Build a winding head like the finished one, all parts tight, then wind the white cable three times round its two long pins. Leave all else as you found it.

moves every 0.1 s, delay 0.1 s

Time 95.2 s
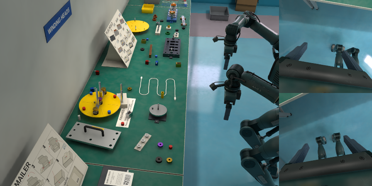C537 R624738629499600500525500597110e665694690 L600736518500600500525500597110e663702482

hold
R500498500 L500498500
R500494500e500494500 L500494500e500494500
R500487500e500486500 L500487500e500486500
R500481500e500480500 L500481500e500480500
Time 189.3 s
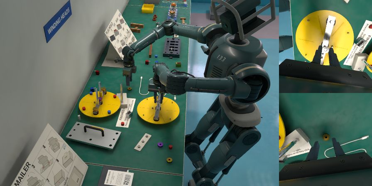C537 R480775630500600500524500597041e541697667 L523763568500600500401500516022e535682498

R501530501 L501511509
R500526500e497506494 L501508502
R500515500e498503496 L500506497
R500505500500500500460 L500506496
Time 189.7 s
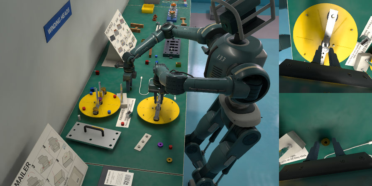C537 R480786631500600500524500597041e540701664 L523766571500600500401500516022e535684501

L500506499
L500506500
L500504500
hold
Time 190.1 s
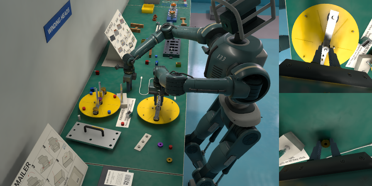C537 R480787631500600500524500597026e540701664 L523769570500600500401500516022e535686501

hold
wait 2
R500497499500499500500
R502484496500493500500
R504469493500485500500
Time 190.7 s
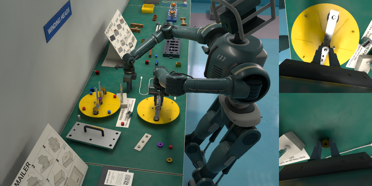C537 R481785630500600500520500598025e540700664 L523769570500600500401500516022e535686501

R506456490500479500500
R507451488500476500500
R506455489500478500500
R505464491500482499500
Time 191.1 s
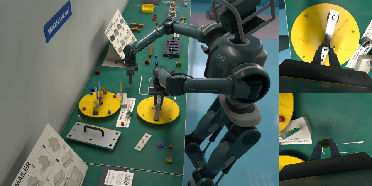C537 R483768626499600501493499600025e542695667 L523769570500600500401500516022e535686501

R503480495499490499500
R501493498
R500500500500500500500
R500500500
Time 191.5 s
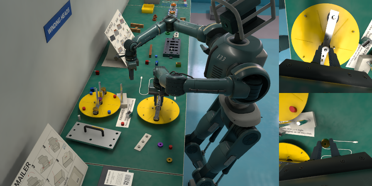C537 R484761624500600500480500598025e542691668 L523769570500600500401500516022e535686501

hold
L500501500
L500507500
L500513500500500500514
L500511500
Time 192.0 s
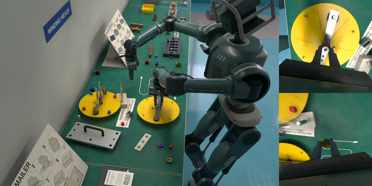C537 R484761624500600500480500598025e542691668 L523771570500600500401500516023e535687501

hold
hold
L500497500
L500482498
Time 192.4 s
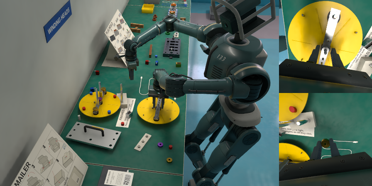C537 R484761624500600500480500598025e542691668 L523773570500600500401500516036e535688502

L500468493500499500505
L500472475500493500500
L500485456500488500500
L500496444500485500500
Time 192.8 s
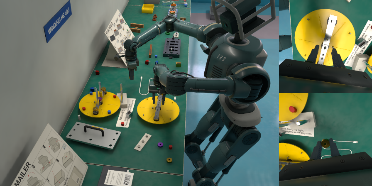C537 R484761624500600500480500598025e542691668 L523763563500600500400500509041e536681491

L500500442500484499500
L501501442500484499500
L500500442499485500500e520492452
L500500442499485500500e523492455
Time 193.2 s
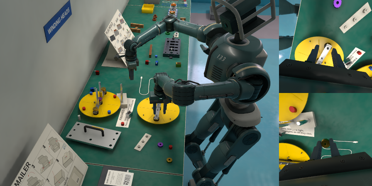C537 R484761624500600500480500598025e542691668 L523763542500600501401500490041e541679474

L500502443500485500500e526496456
L500508445500485500500e527503458
L500515450500486500500e524506467
L501525467499491499500
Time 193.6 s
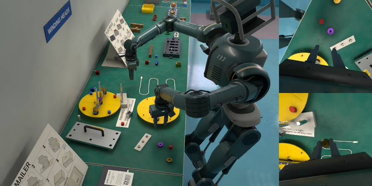C537 R484760624500600500480500598025e542691668 L523765516500600501406500466041e554678452

L500529486
L500521497499499500500
L500508500
hold
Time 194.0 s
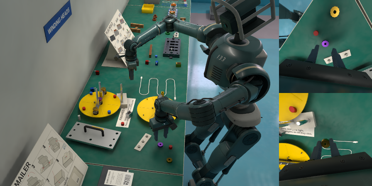C537 R484761624500600500480500598025e542691668 L523774510500600500408500460041e554682451

hold
hold
hold
L500500500500485500500
L500500500500469500500
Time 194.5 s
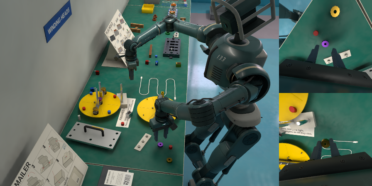C537 R484761624500600500480500598025e542691668 L523774510500600500411500454041e554682451

L500500500500460500500
L500500500501458500500e501500499
L500500500501457500500
L500500500500457500500
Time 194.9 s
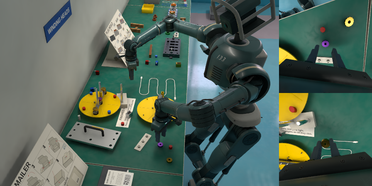C537 R484761624500600500480500598025e542691668 L523774510500600501453500412041e554683451

L501500500500457500500
L500500500500457500500
L500500500500461500500e500500500
L500500500500468500500
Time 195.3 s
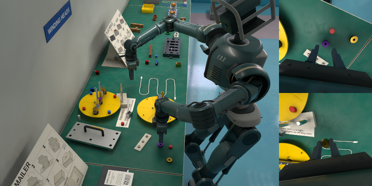C537 R484761624500600500480500598025e542691668 L523774510500600500510500401041e555684450

L500500501500481500500
L500500500500493500500
hold
hold
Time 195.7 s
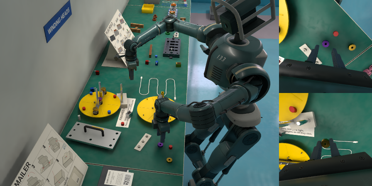C537 R484761624500600500480500598025e542691668 L523774510500600500527500404041e555684450

L500514500
L500527500
L500531500
L500527500
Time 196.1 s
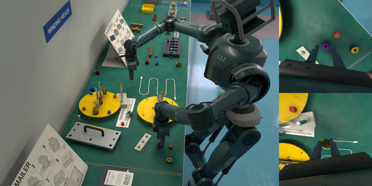C537 R484761624500600500480500598025e542691668 L523782510500600500527500404041e553689452

L500516501
L500506500500500500460
hold
hold
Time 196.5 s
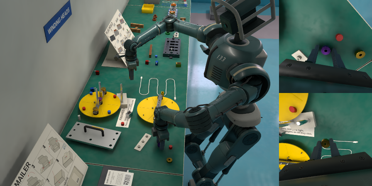C537 R484761624500600500480500598025e542691668 L523787510500600500527500404031e552692453

hold
hold
hold
L500497500
L500483500e501488498
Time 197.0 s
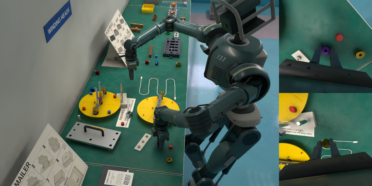C537 R484761624500600500480500598025e542691668 L523786510500600500527500404026e552692453

Re500499500 L500467501e504479495
L500455506500497500500e504475496
L500453514500494500500e501476501
L500459527500489500500e492479513
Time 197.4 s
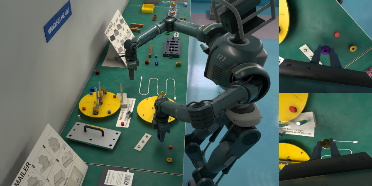C537 R484761624500600500480500598025e542691668 L523770512500600501531501405026e554682451

L500470539500484500500
L501483549500480500500
L501493552500478500500
L501498554500478500500
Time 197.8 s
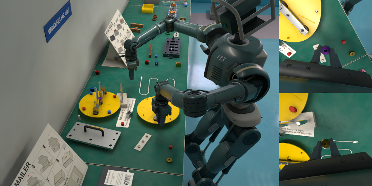C537 R484761624500600500480500598025e542691668 L524761528500600500552500414026e548678460

L501499554500478500500
L501500554501478500500e482502547
L501499553501477500500
L501499553500477501500
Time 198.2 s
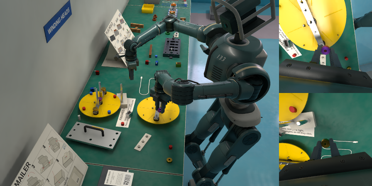C537 R484761624500600500480500598025e542691668 L524761550500600500576500435026e539680479

L502500551500478501500
L501499544501482500500
L500499532501487500500
L500499517500493500500
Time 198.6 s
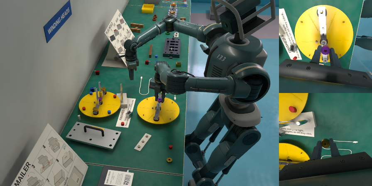C537 R484761624500600500480500598025e542691668 L525761571500600500592500461026e535682500

hold
hold
hold
hold
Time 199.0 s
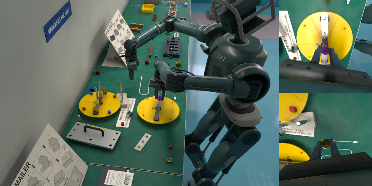C537 R484761624500600500480500598025e542691668 L525761573500600500593500463026e535682502

L499503496
L497506492501500500500
L496508491
L496508492
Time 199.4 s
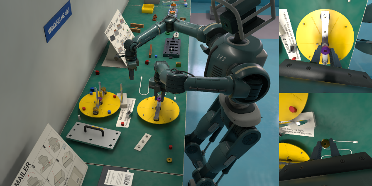C537 R484761624500600500480500598025e542691668 L524763571500600501593500463026e535683500

L498507496
L499506500
L500506502
L500506502
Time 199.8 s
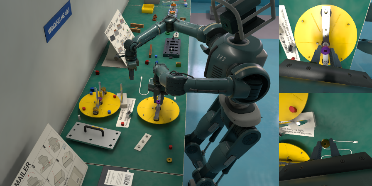C537 R484761624500600500480500598025e542691668 L523765570500600501593500463026e535684499

L501506501
L501505500
L500503500
hold
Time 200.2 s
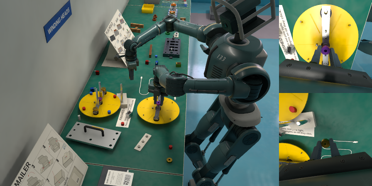C537 R484761624500600500480500598025e542691668 L523768570500600501593500463026e535686500

hold
hold
L500502500
L500504500
L500505500
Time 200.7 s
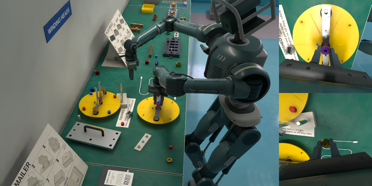C537 R484761624500600500480500598025e542691668 L523768570500600501593500463026e535686500

L500504499500504500500
L500503500500524500500
L500502500500545500500
L500502500500557500500
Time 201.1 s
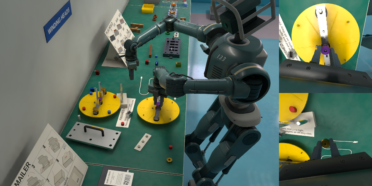C537 R484761624500600500480500598025e542691668 L523769570500600501582500443026e535687500

L500502500500559500500
L500502500500560500500
L500502500500560500500
L500502500500559500500
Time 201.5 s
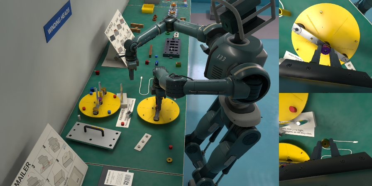C537 R484761624500600500480500598025e542691668 L523769570501600500502500400026e535688500

L500502500500559500500
L500502500500560500500
L500502500500560500500
L500502500500560500500
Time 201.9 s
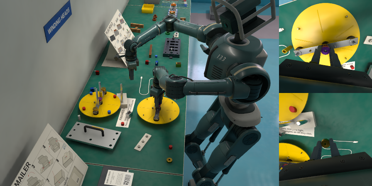C537 R484761624500600500480500598025e542691668 L523769570501600500427501432026e535689500

L500502500500560500500
L500502500500561500500
L500502500500561500500
L500502500501560500500
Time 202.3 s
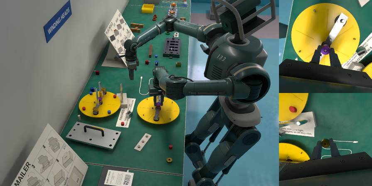C537 R484761624500600500480500598025e542691668 L523769570501600500401501510026e535690500

L500502500501560500500e500499499
L500502500500560500500
L500502500500561500500
L500502500500560500500
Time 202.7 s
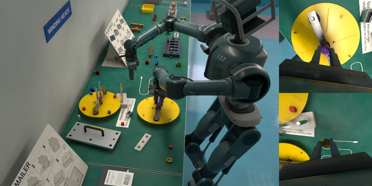C537 R484761624500600500480500598025e542691668 L523769570501600500443500582026e535690500

L500502499500559500500
L500502499500559500500
L500501500500560500500
L500501500500561500500
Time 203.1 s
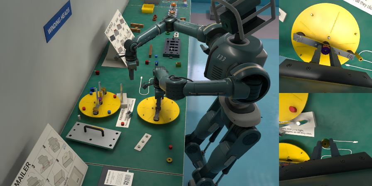C537 R484761624500600500480500598025e542691668 L523769570501600500513500599026e535690500

L500501500500560500500
L500501500500560500500
L500502500500555500510
L500501500500536500509
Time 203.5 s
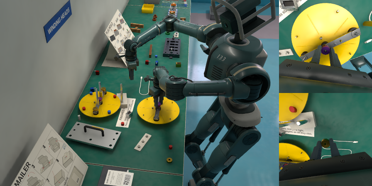C537 R484761624500600500480500598025e542691668 L523769570500600500588500547027e535690500

L500501500500514500500
hold
L500500500
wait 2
L500500500500476500500
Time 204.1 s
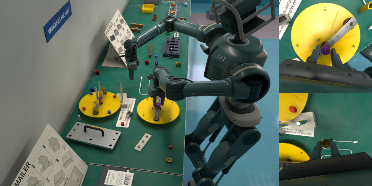C537 R484761624500600500480500598025e542691668 L523770570500600500593500536035e535691499

L500500500500451500500e500497500
L500500500500439500500
L500500500500440500500
L500500500500439500500
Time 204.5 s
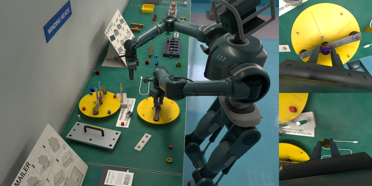C537 R484761624500600500480500598025e542691668 L523770570500600500551500586035e535690500

L500500500500438500500
L500500500500439500500
L500501500500439500500e500498500
L500500500500439500500
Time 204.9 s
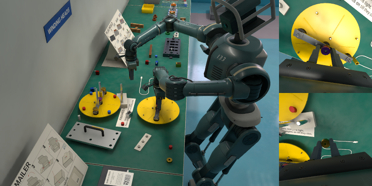C537 R484761624500600500480500598025e542691668 L523770570501600500467500594035e535690500

L500500501500439500500
L500500500500439500500
L500501500500439500500
L500500500500439500500
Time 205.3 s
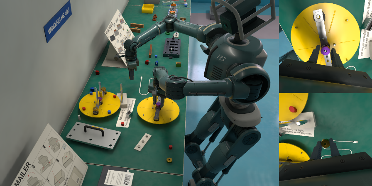C537 R484761624500600500480500598025e542691668 L523770570501600500406501534035e535690500

L500500500500439500500e499495501
L500500500500438500500
L500500500500439500500
L500500500500439500500
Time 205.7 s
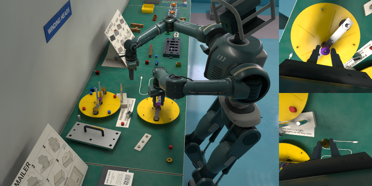C537 R484761624500600500480500598025e542691668 L523770570501600501414501450035e535689500

L500500500500438500500
L500500500500438500500
L500500500500439500500
L500500499499439500500
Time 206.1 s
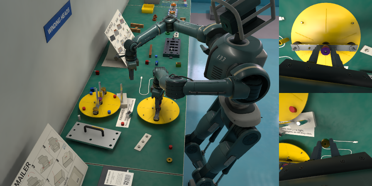C537 R484761624500600500480500598025e542691668 L523770570500600501484501401035e535689500

L500500500499439500500
L500500500500438500500
L500500500500443500465e500497502
L500500500500463500500
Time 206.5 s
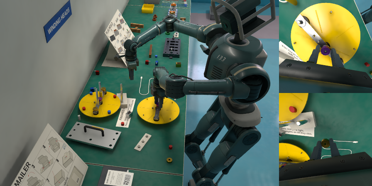C537 R484761624500600500480500598025e542691668 L523770570500600500557500418035e535688500

L500500500
hold
L500501500500504500500
L500501500500524500500
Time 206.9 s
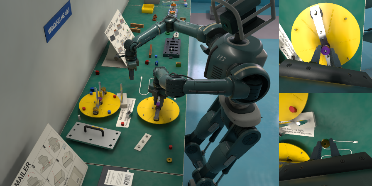C537 R484761624500600500480500598025e542691668 L523770570500600500580500440027e535688501

L500501500500547500500
L500501500500559500500
L500501500500561500500
L500501500500561500500
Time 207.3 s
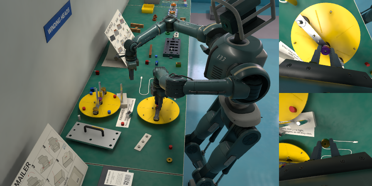C537 R484761624500600500480500598025e542691668 L523770570500600500527500404027e535689500

L500501500500561500500
L500500500500562500500
L500500500500562500500
L500500500500562500500
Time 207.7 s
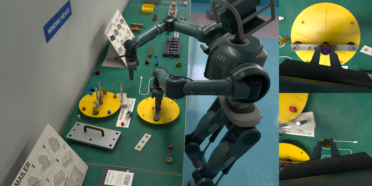C537 R484761624500600500480500598025e542691668 L523770570500600500443501418027e535689500

L500500500500562500500
L500500499500562500500
L500500499500561500500
L500500499500561500500
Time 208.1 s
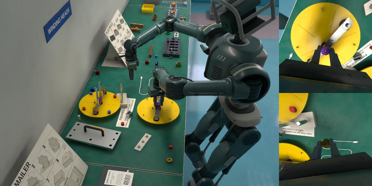C537 R484761624500600500480500598025e542691668 L523770570501600501400501492027e535690500

L500500499500561500500
L500500500500562500500
L500500500500562500500e500497501
L500500500500561500500
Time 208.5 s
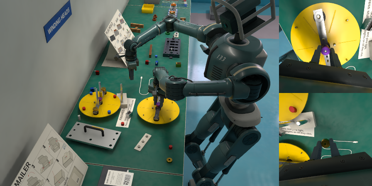C537 R484761624500600500480500598025e542691668 L523770570501600500430500572027e535690500

L500500500500561500500
L500500500500561500500
L500500500500562500500
L500500500500562500500
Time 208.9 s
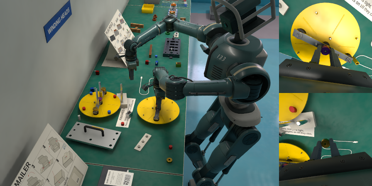C537 R484761624500600500480500598025e542691668 L523770570501600500499500600027e535690500

L500500500501561500500
L500500500501561500500
L500500500500557500510
L500500500500537500508
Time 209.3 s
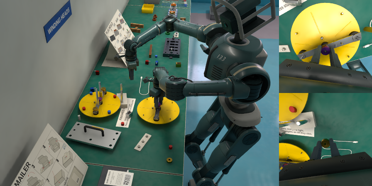C537 R484761624500600500480500598025e542691668 L523770570501600500583499556027e535691500

hold
hold
L500500500500500500500
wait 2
L500500500500476500500
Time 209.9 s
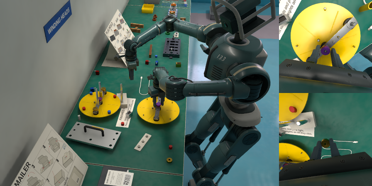C537 R484761624500600500480500598025e542691668 L523770570501600500593499536035e535691500

L500500500500451500500
L500500500500440500500
L500500500500439500500e500497500
L500500500500439500500
